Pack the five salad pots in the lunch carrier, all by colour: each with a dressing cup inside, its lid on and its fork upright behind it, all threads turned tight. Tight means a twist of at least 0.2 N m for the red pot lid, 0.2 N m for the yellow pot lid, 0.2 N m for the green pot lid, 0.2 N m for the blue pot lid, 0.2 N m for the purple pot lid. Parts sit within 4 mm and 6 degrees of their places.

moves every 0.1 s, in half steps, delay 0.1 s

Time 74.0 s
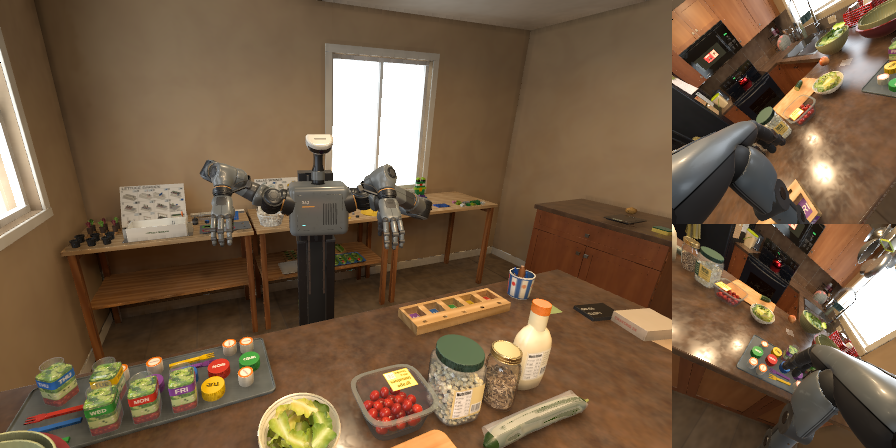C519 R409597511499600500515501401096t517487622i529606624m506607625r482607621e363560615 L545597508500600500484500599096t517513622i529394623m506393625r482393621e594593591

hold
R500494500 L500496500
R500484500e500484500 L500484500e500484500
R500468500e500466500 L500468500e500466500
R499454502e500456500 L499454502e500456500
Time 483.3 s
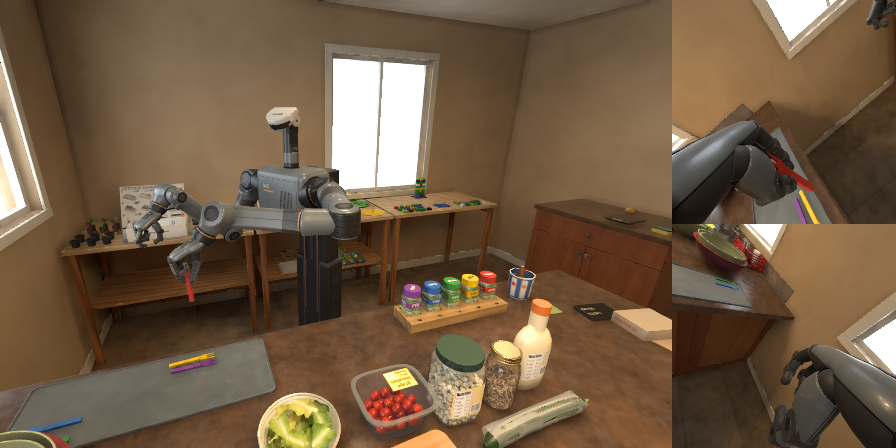C519 R321623548500600499444500417016t518524608i526568609m506544575r487540567e375632622 L400614463500600499594500534000t518465624i524443625m506455563r486457556e508569469

B439496565
B445497559
B454497550
B464498538
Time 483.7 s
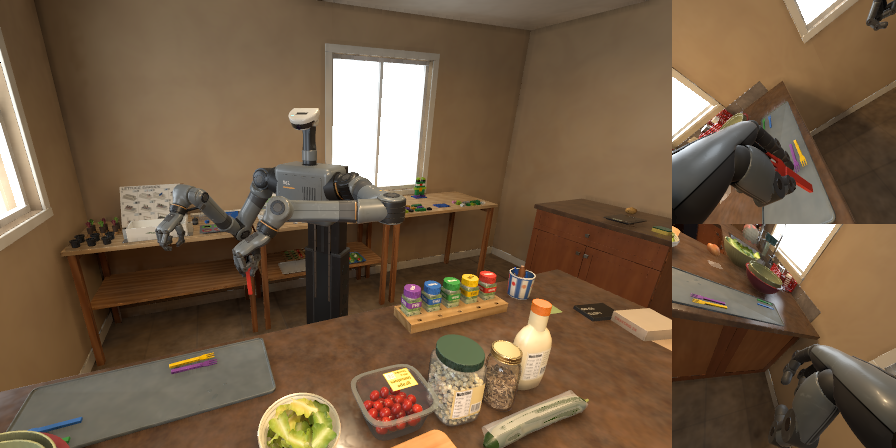C519 R347623543500600500461500408016t518524608i526568609m506544575r487540567e385631625 L440613475500600499586500551000t517465623i524443625m506455563r486457556e546569501

R495504496 L493504495 B476499524
R493506497 L491504494 B490499508
L490504494 B502499508
B512500520
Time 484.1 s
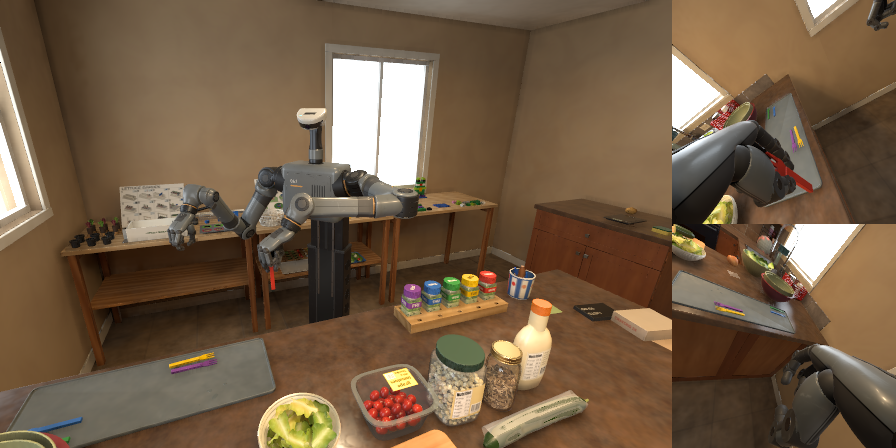C519 R355623543500600500467500406016t518524608i526568609m506544575r487540567e389632627 L452613480500600499583500556000t517465623i524443625m506455563r486457556e559569517

B518500538
L505502493 B524501554
R509498493 B529501565
L507500499 B533502573
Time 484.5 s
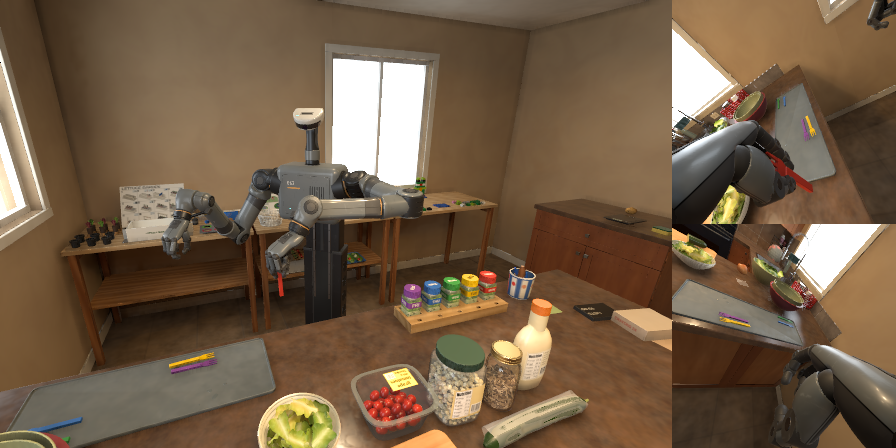C519 R361623521501600500477500403016t518524608i526568609m506544575r487540567e387632613 L464613469501600499576500565000t517465623i524443625m506455563r486457556e565569517

R502500496 B536502577
L501502498 B537503578
B536503575
B533502570
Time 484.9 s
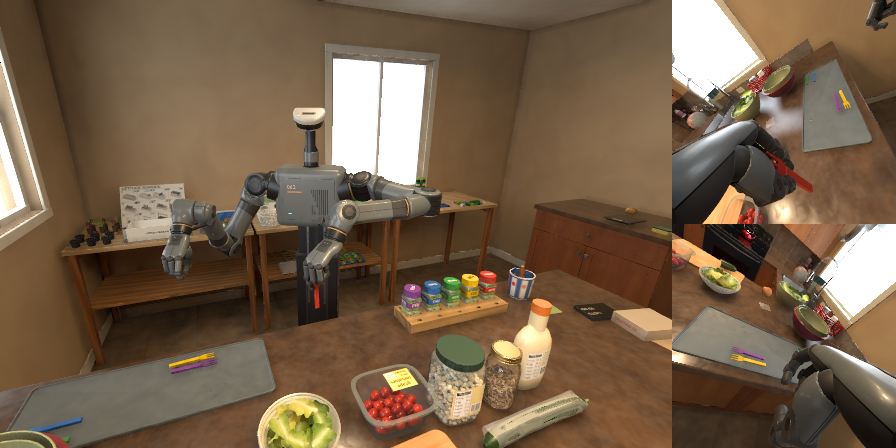C519 R381624482501600500499500400016t518524608i526568609m506544575r487540567e386631578 L494614454501600500560500580000t517465623i524443625m506455563r486457556e581569523

L503498503 B529502561
B524502551
R496498505 L496496505 B518501538
B511501521
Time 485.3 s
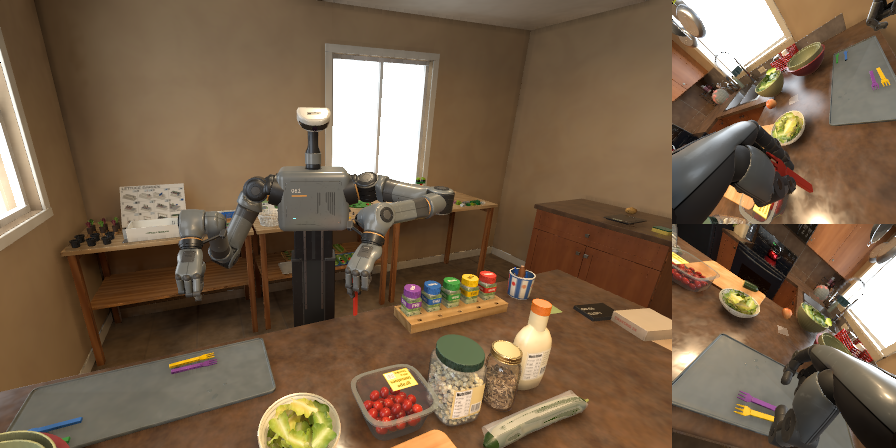C519 R404623455500600500517500401016t518524608i526568609m506544575r487540567e392631549 L520614447500600500545500589000t517465623i524443625m506455563r486457556e594569532

L495498502
R495498507 L494496504
R495498507
hold
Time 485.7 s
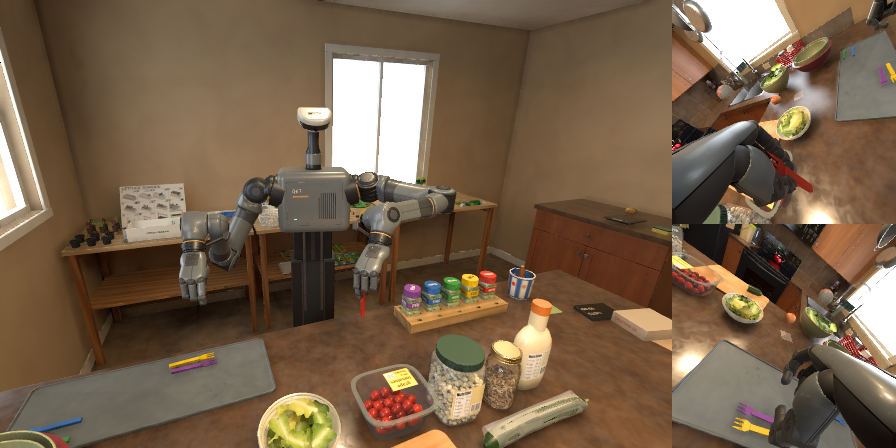C519 R406623452500600500519500402016t518524608i526568609m506544575r487540567e394631543 L522613447501600500543500590000t517465623i524443625m506455563r486457556e596569533

L501502498
hold
hold
hold
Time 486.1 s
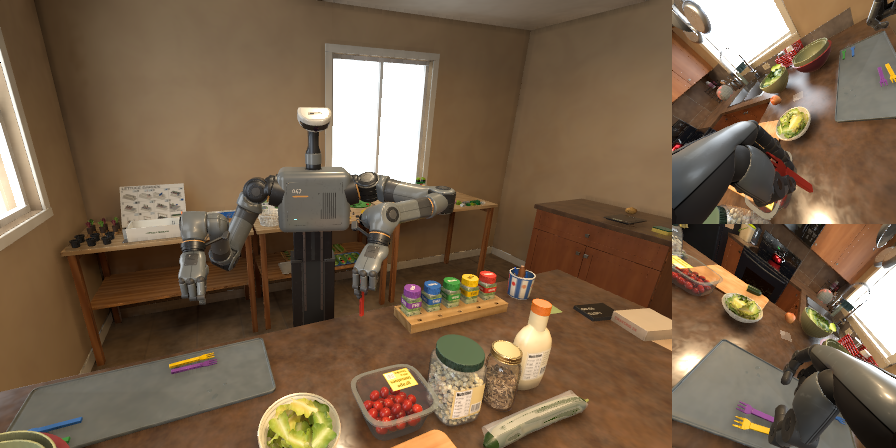C519 R406623452500600500519500402016t518524608i526568609m506544575r487540567e394631543 L522614446501600500543500590000t517465623i524443625m506455563r486457556e596569533

hold
L531502513500502500500 B500500500
L567508525500504500500
L602512537500506500500
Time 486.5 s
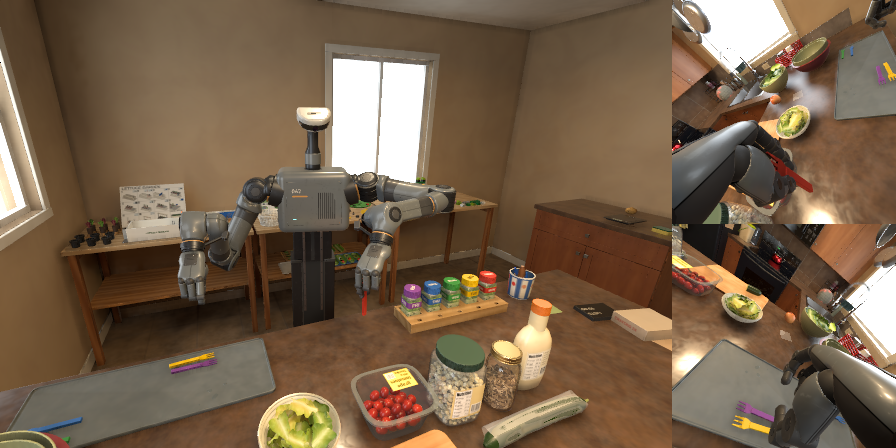C519 R406624452501600500519500402016t518524608i526568609m506544575r487540567e394631543 L526614448501600500544500590000t517465623i524443625m506455563r486457556e597568534

L619512547500510500500
L627512550500510500500
L627512550500510500500
L626514547502512501500
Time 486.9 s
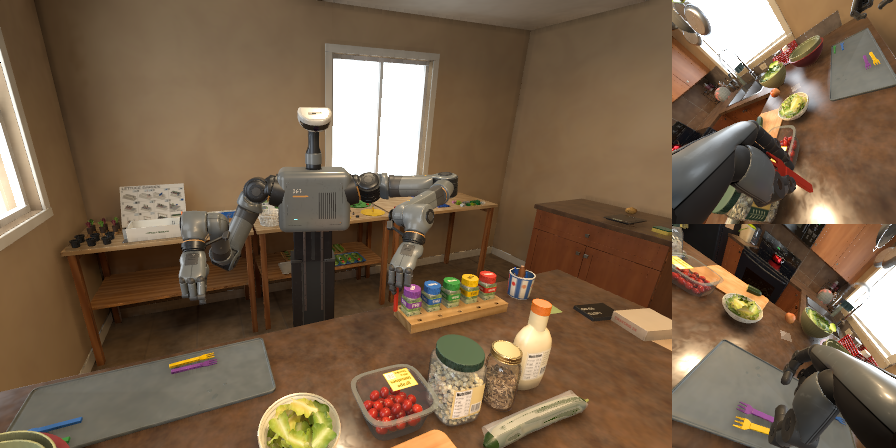C519 R407623452500600500519500402016t518524608i526568609m506544575r487540567e394631543 L554617460501600499551501586000t517465623i524443625m506455563r486457556e606557560

L626514547502514501500
L627514548502514501500
L629514550502514501500
L624514555500514500500
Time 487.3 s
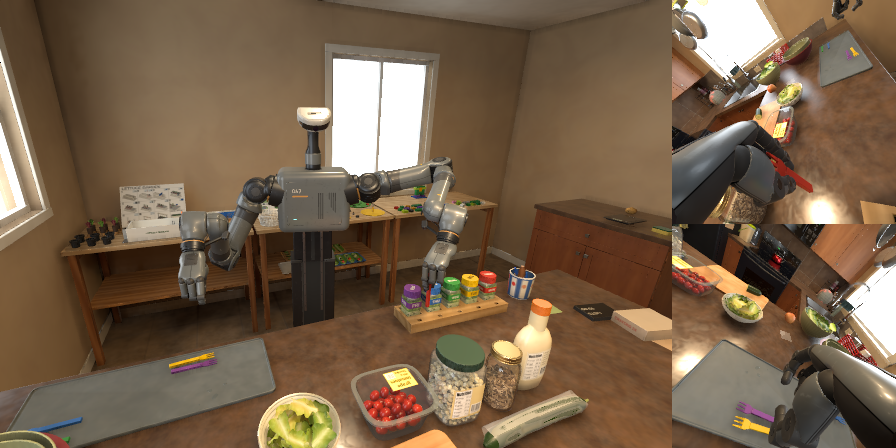C519 R406623452501600500519500402016t518524608i526568609m506544575r487540567e394631543 L582620471500600500559500581000t517465623i524443625m506455563r486457556e605546574

L620514560500514500500
L618514565502516501500
L617512567502516501500
L618514565500514500500
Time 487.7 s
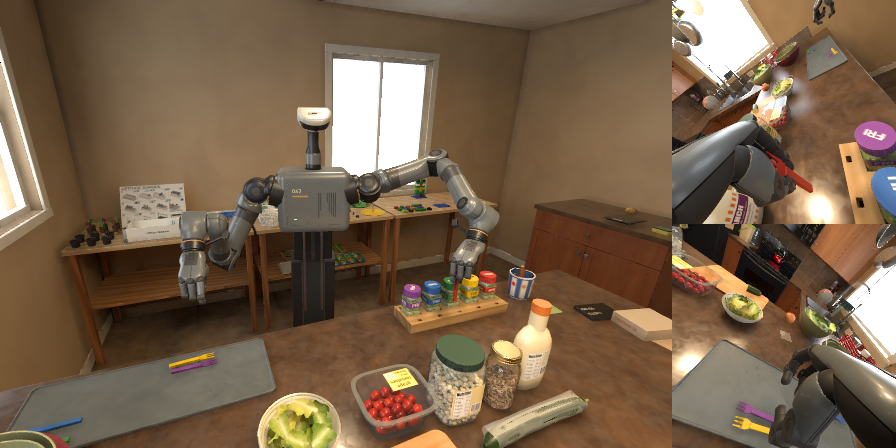C519 R406623452501600500519500402016t518524608i526568609m506544575r487540567e394631543 L604622483500600499566501575000t517465623i524443625m506455563r486457556e603542578

L618516565500514500500
L619516568502512501500
L617514567502512501500t505484495i498517493
L614514566500510500500
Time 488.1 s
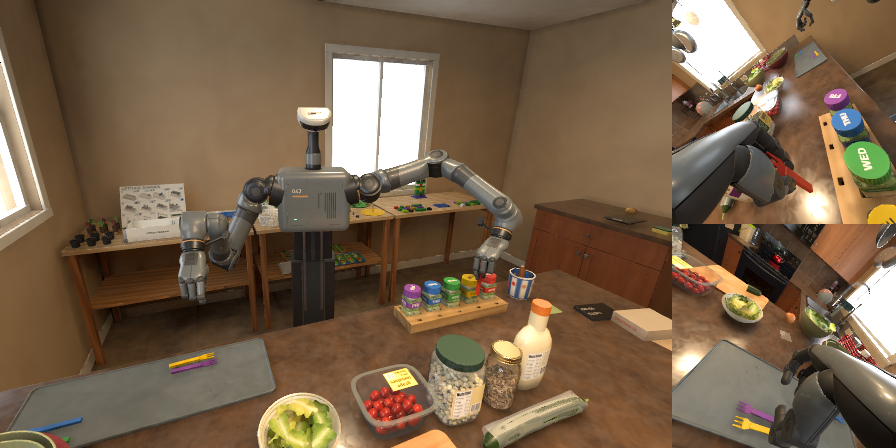C519 R406623452500600500519500402016t518524608i526568609m506544575r487540567e394631543 L632625500499600499573501568000t517465623i524443625m506455563r486457556e604544578

L607518561500508500500
L584532547501508498500
L558548532501506498500
L530560517e508540469
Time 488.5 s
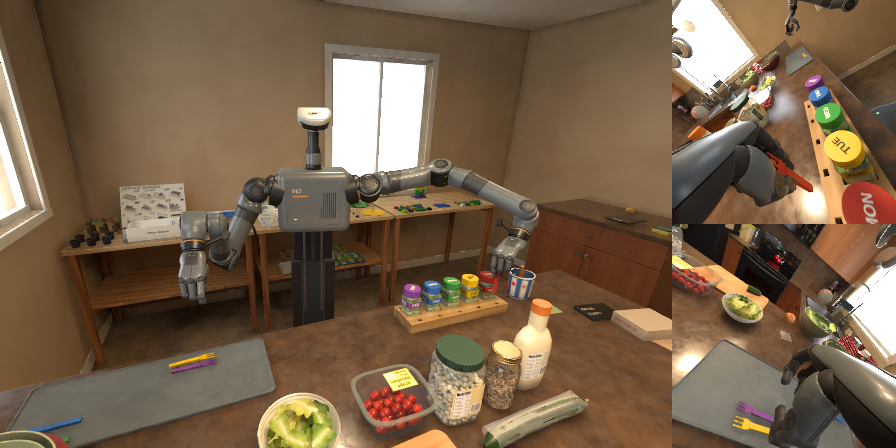C519 R406623452500600500519500402016t518524608i526568609m506544575r487540567e394631543 L649630511499600499577502564000t517465624i524444625m506455563r486457556e606551574

L510560506e505530472
L503536499e502516486
L500512500
hold
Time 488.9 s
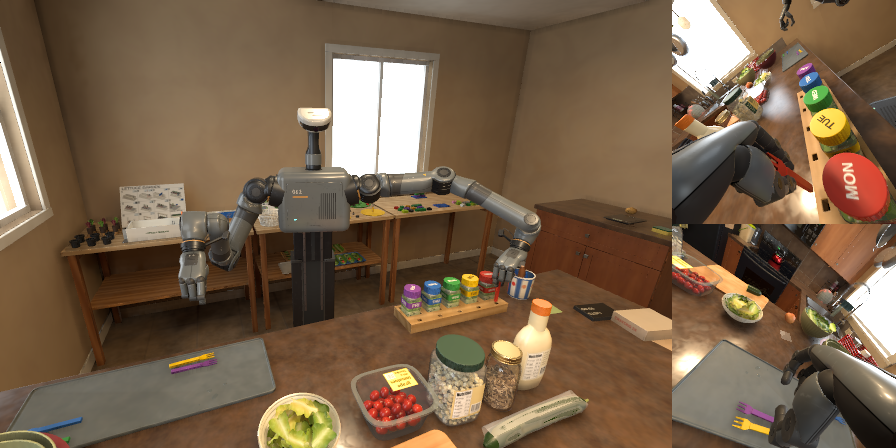C519 R406623452500600500519500402016t518524608i526568609m506544575r487540567e394632543 L652640512499600499577501564000t517465624i524444625m506455563r486457556e607558568

hold
L506502507502502501500
L512504513502504501500
L514506519503504499500
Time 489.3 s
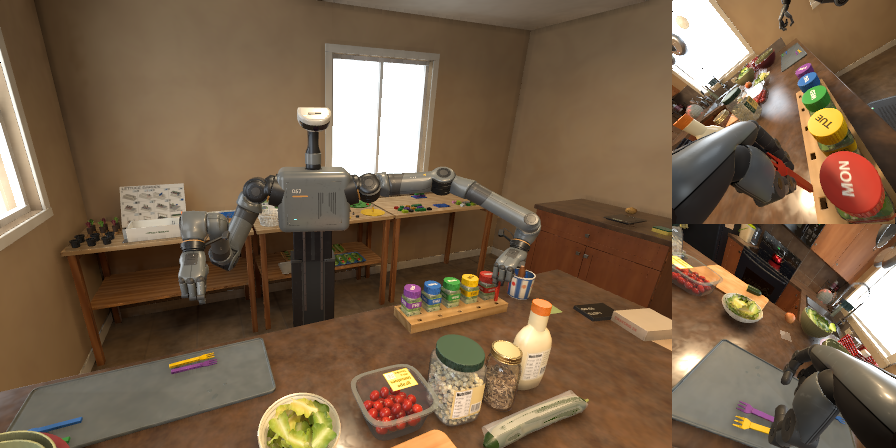C519 R406623452500600500519500402016t518524608i526568609m506544575r487540567e394631543 L653641514499600500578501562000t517465624i524444625m506455563r486457556e607559568

L516510519504504500500
L512512518
L509514510
L503512503
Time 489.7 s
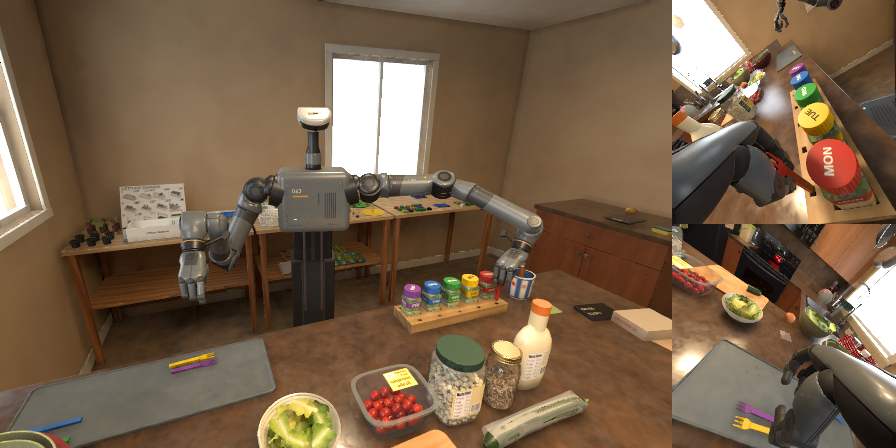C519 R406623452500600500519500402016t518524608i526568609m506544575r487540567e394631543 L655643517499600502579500561000t517465624i524444625m506455563r486457556e607562566

L501508498
L500506496
L498510495
L497512497
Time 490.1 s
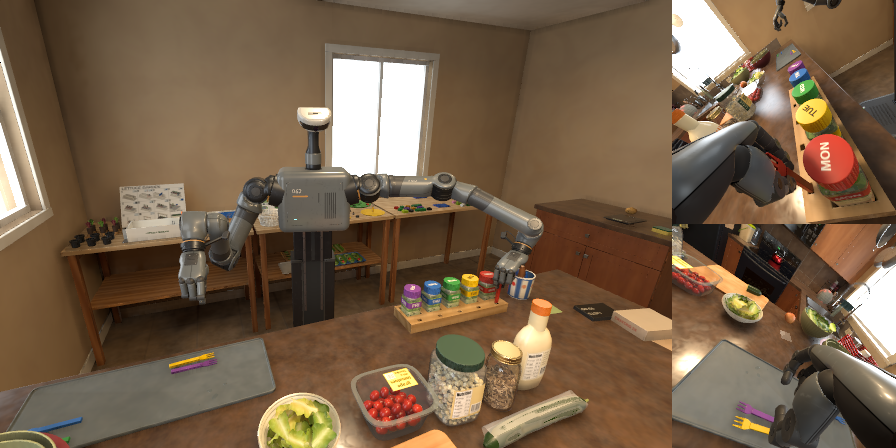C519 R406623452500600500519500402016t518524608i526568609m506544575r487540567e394631543 L656645517499600502579500561000t517465624i524444625m506455563r486457556e607563565

L500510500
L500506500
hold
hold
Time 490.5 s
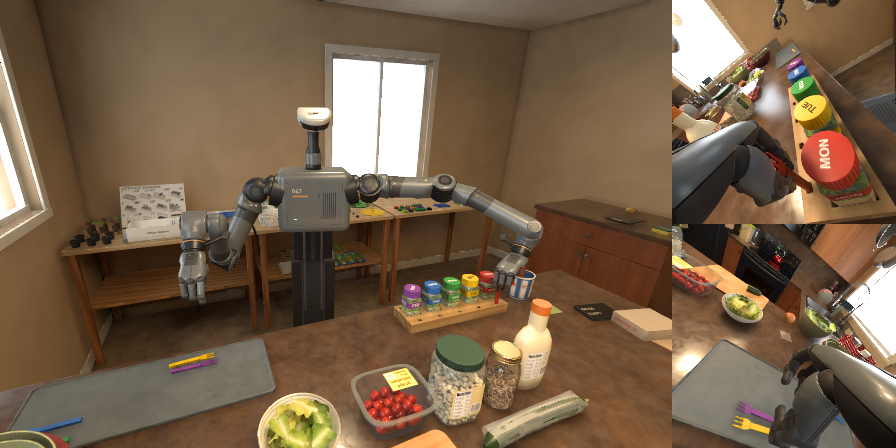C519 R406623452500600500519500402016t518524608i526568609m506544575r487540567e394631543 L655647516499600502579500561000t517465624i524444625m506455563r486457556e607565564

hold
L501512503
L501524503e502522501
L499528502e499524502
L499524502e500520496
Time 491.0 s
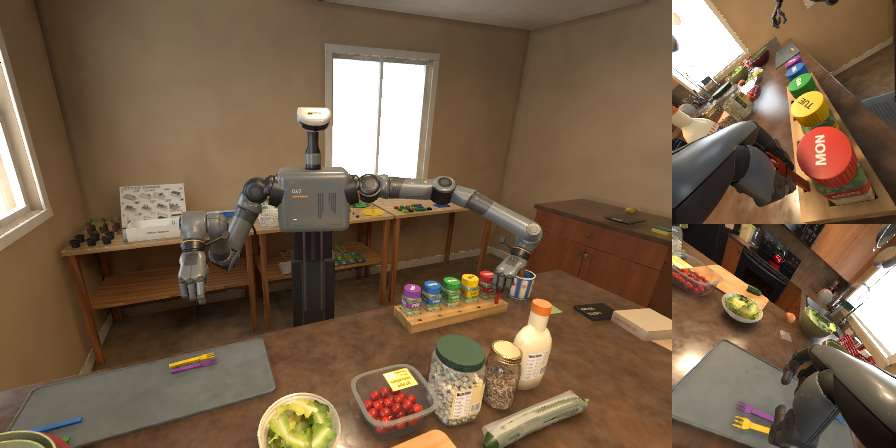C519 R406623452500600500519500402016t518524608i526568609m506544575r487540567e394631543 L655651517499600502579500561000t517465624i524444625m506455563r486457556e607568564

L500512500e499510497
hold
hold
hold
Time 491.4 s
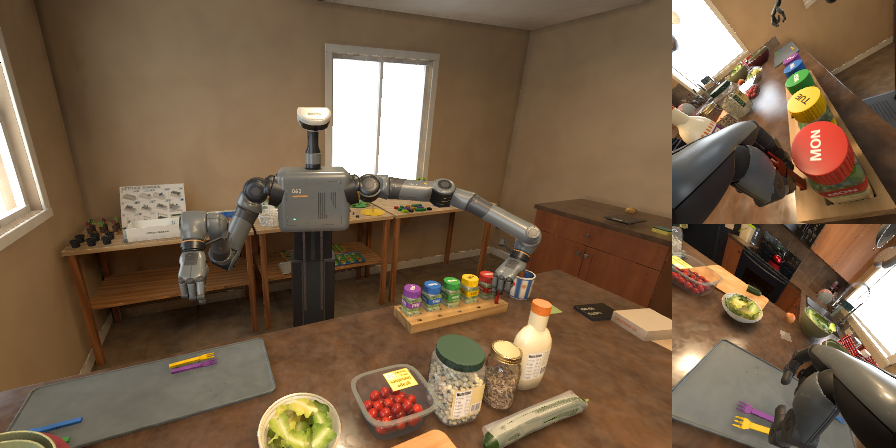C519 R406623452500600500519500402016t518524608i526568609m506544575r487540567e394631543 L655652517499600502579500561000t517465624i524444625m506455563r486457556e607569564

R494532483500504500500t500502500i500498500
R486566466500508500500t500503499i500497499m500500499
R478592452500512500500t500502500i500498500m500499500
R477604445500514500500t500503499i500497499m500500499
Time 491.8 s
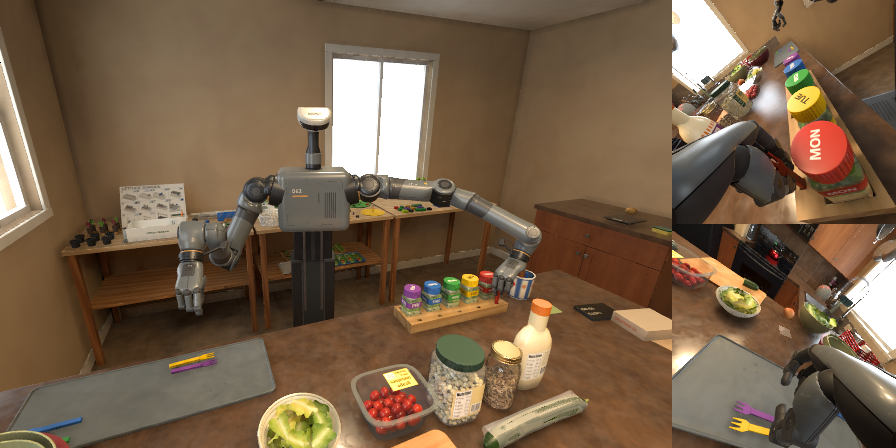C519 R404635446501600500514500401013t518526607i526566609m506544575r487540567e395632545 L655652517499600502579500561000t517465624i524444625m506455563r486457556e607569564

R477608445500514500500t499500500i500500501m500500501
R479602450499514502500i500501500
R485588462499510502500i500501500
R492566477497506501500
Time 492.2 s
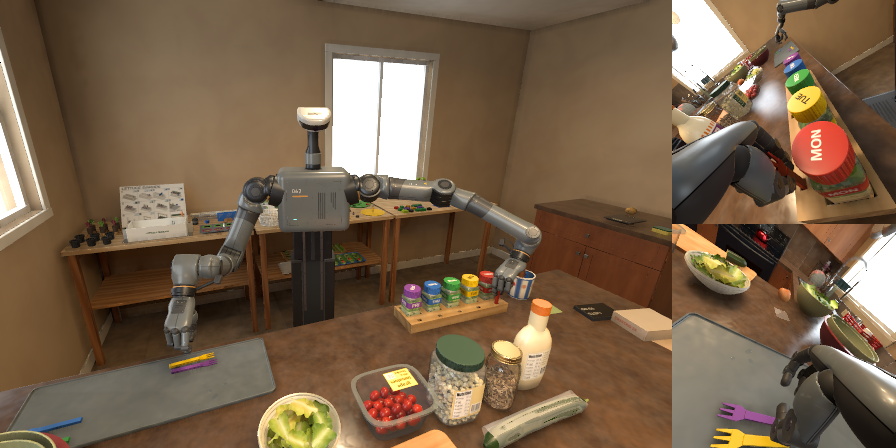C519 R399656436500600501505501400012t517526607i526566609m506544575r487540567e398634544 L655652517499600502579499561000t517465624i524444625m506455563r486457556e607569564

R496536490
R499514497
hold
hold
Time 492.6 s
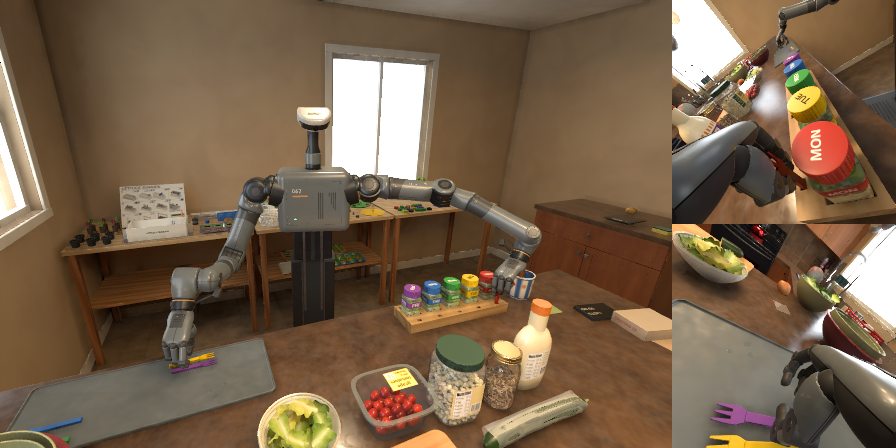C519 R399661435500600500504500400013t517526607i526566609m506544575r487540567e399634544 L655652517499600502579499561000t517465624i524444625m506455563r486457556e607569564

R503524499
R504548500503500499500
R504554500
R503544499500500500500
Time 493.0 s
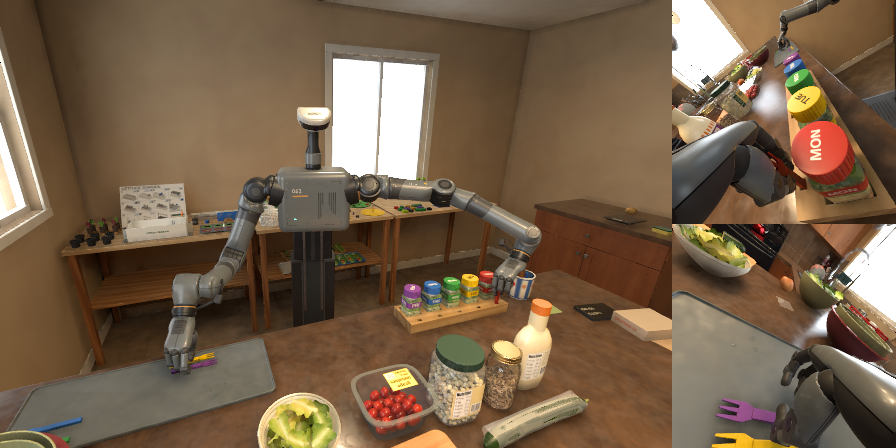C519 R399669435500600501504501400013t517526607i526566609m506544575r487540567e400635545 L655652517499600502579499561000t517465624i524444625m506455563r486457556e607569564

R503526493
R505508487
R507506483t501500501
R506506481
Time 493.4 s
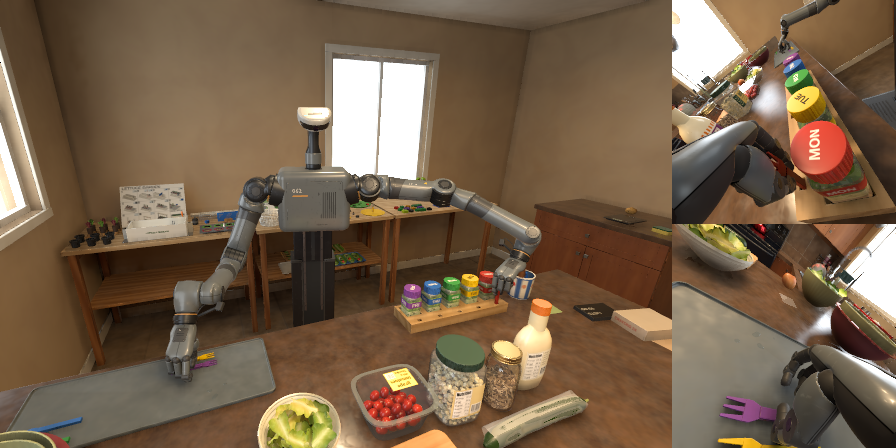C519 R400671433500600501504501400012t517527606i526566609m506544575r487540567e401634544 L656652517499600502579500561000t517465624i524444625m506455563r486457556e607569564

R506506481t501499502
R505506483
R507504483t500499502
R506502485
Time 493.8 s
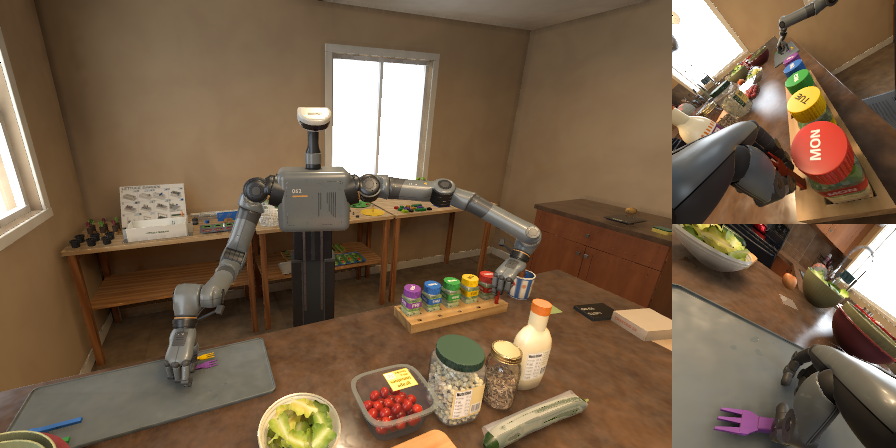C519 R401672429500600501504501400013t517526608i526566609m506544575r487540567e402634540 L655652517499600502579500561000t517465624i524444625m506455563r486457556e607569564

R502488490
R495472496
R482466501498498499500
R468472504500494500500t500500499
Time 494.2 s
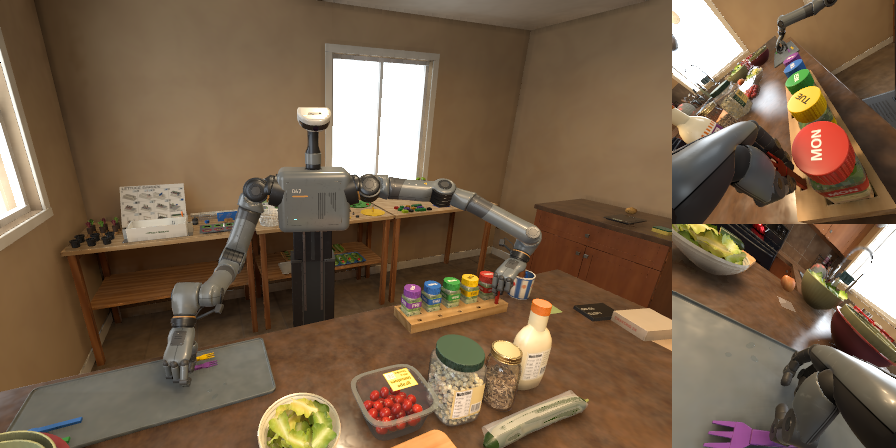C519 R400667428500600500504500400013t517526608i526566609m506544575r487540567e401633539 L655652517499600502579499561000t517465624i524444625m506455563r486457556e607569564

R459482505500494500500
R459490505500496500500
R472496504
hold
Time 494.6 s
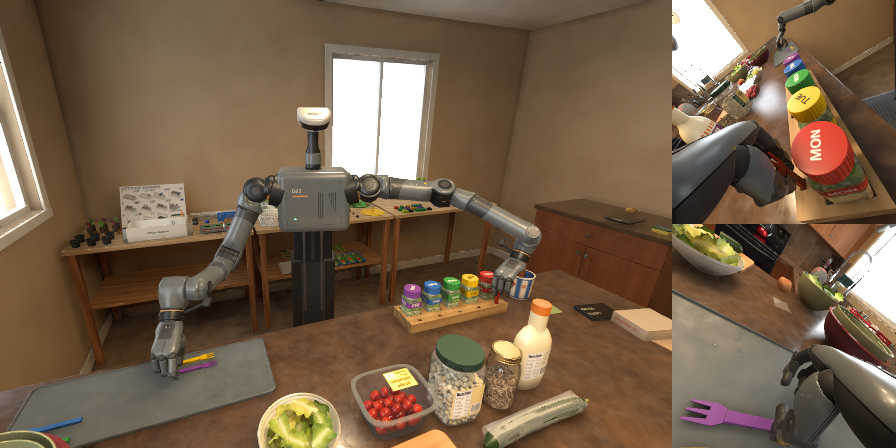C519 R393665429500600501507501400013t517526608i526566609m506544575r487540567e397631539 L655652517499600502579499561000t517465624i524444625m506455563r486457556e607569564

hold
hold
R525510512
R547524523
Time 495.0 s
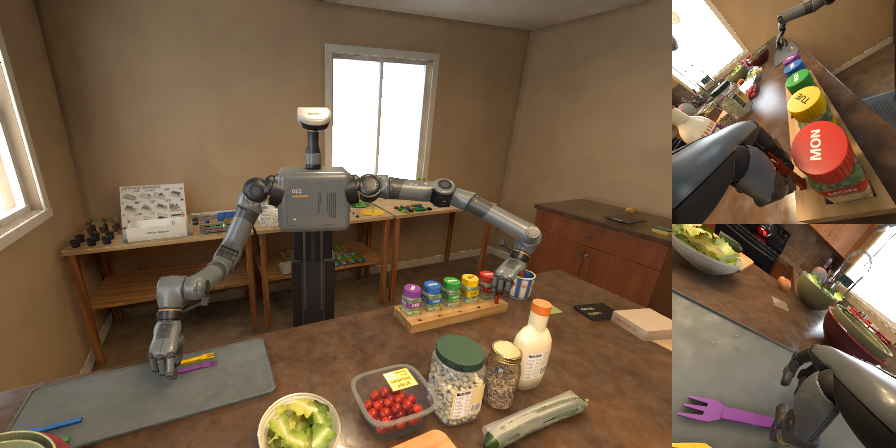C519 R393665429500600500507500400013t517526607i526566609m506544575r487540567e397631539 L655652517499600502579499561000t517465624i524444625m506455563r486457556e607569564

R543536522
R526536511
R513526499500502500500
R509510489
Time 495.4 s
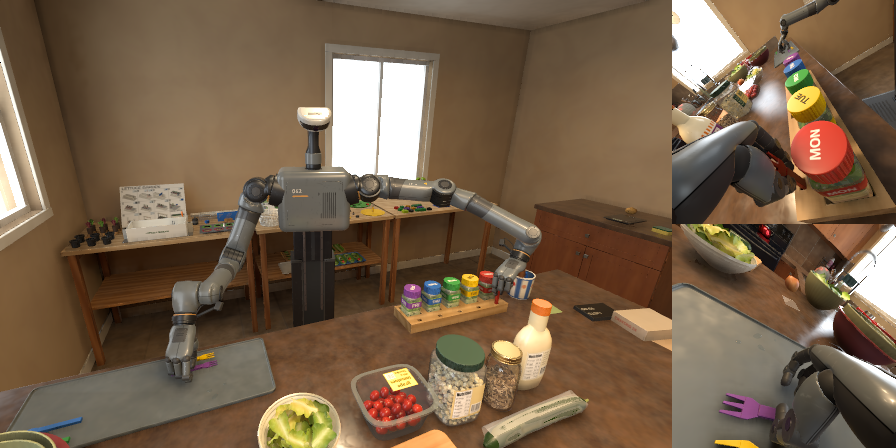C519 R400671433500600500507500400012t517527607i526566609m506544575r487540567e400634544 L656652517499600502579500561000t517465624i524444625m506455563r486457556e607569564

R507508483500500500500
R505508483 Lt503484495
R505508483t500499502
R504506484
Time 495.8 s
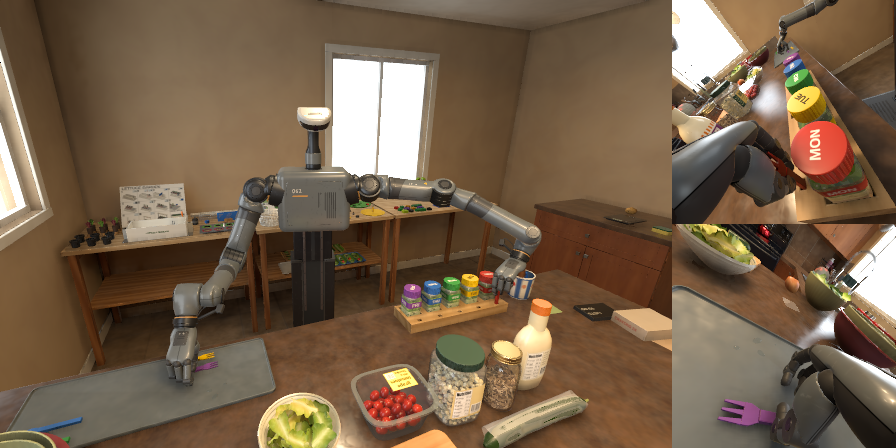C519 R402671429500600500507500400012t517527606i526566609m506544575r487540567e402634540 L655652517499600502579500561000t516465624i524444625m506455563r486457556e607569564

R502490490t500499502
R497476497
R481470499500498500500
R466474503500496500500t500500499
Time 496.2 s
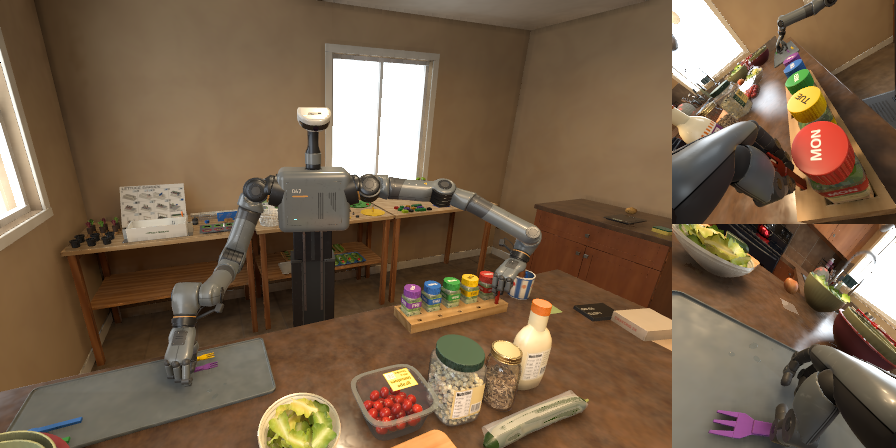C519 R401668428500600501507501400013t517526608i526566609m506544575r487540567e400633539 L655652517499600502579499561000t516465624i524444625m506455563r486457556e607569564

R459482505
R459490505500496500500
R473496502
R489498500
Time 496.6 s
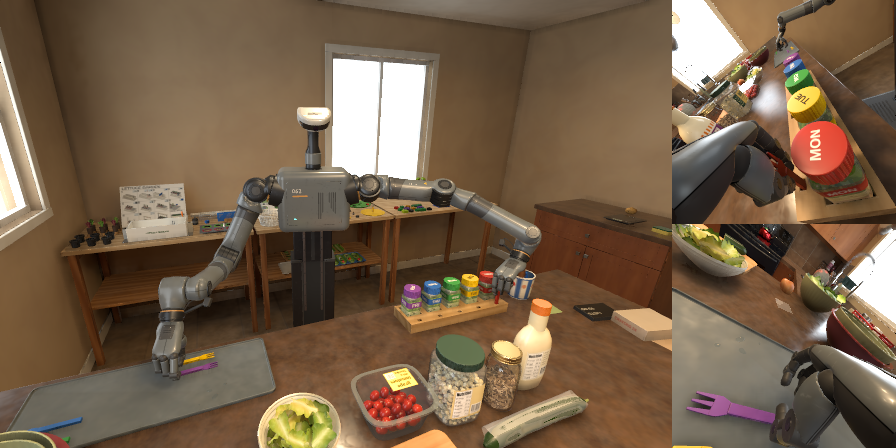C519 R393665429500600500510500400013t517526607i526566609m506544575r487540567e397631539 L655652517499600502579499561000t516465624i524444625m506455563r486457556e607569564

hold
hold
R529508509499502502500 Lt506484495
R552520517497504501500
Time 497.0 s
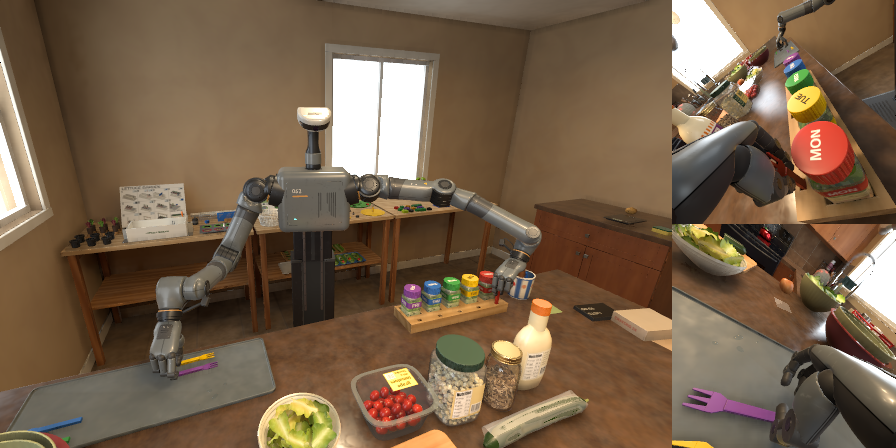C519 R395666429500600500509500400013t517526607i526566609m506544575r487540567e397632540 L655652517499600502579499561000t516465624i524444625m506455563r486457556e607569564

R546532514
R526536506500502500500
R512526496
R507512488
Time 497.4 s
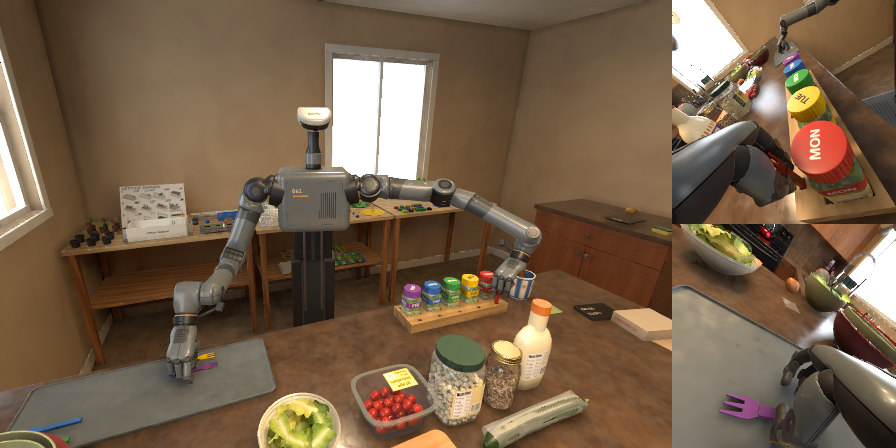C519 R401671431499600499508499400012t517526607i526566609m506544575r487540567e401634543 L656652517499600502579500561000t517465624i524444625m506455563r486457556e607569564

R506508485t500500501
R506504485
R504492491
R497476497t500499502
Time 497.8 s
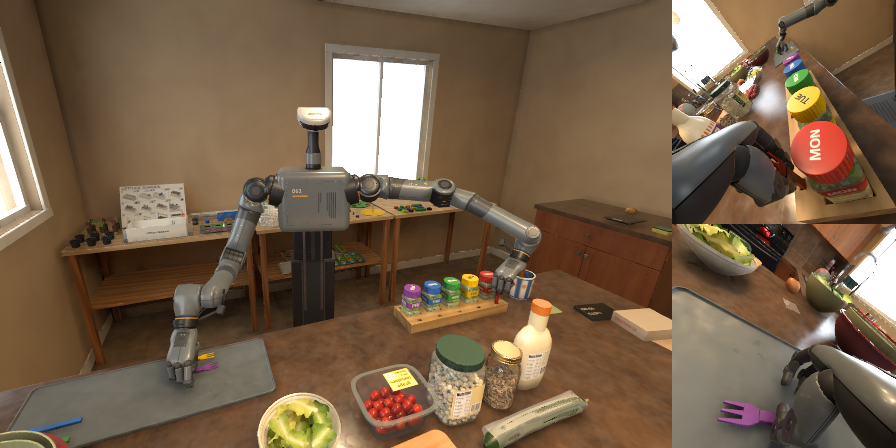C519 R403671428500600500508500400012t517527607i526566609m506544575r487540567e402634540 L655652517499600502579500561000t517465624i524444625m506455563r486457556e607569564

R480468501500498500500
R466474503t500500501
R459484505500498500500t500500499
R457490504498498499500
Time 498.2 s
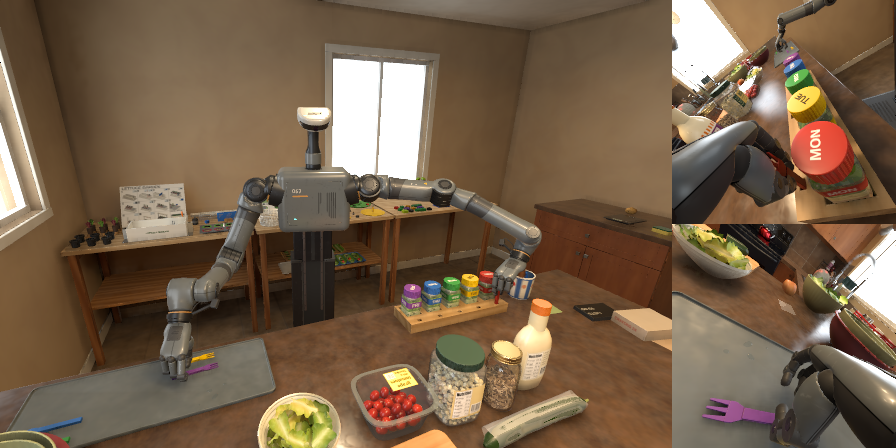C519 R397666429499600500509500400013t517526608i526566609m506544575r487540567e398632539 L655652517499600502579500561000t517465624i524444625m506455563r486457556e607569564

R473494502
hold
hold
hold
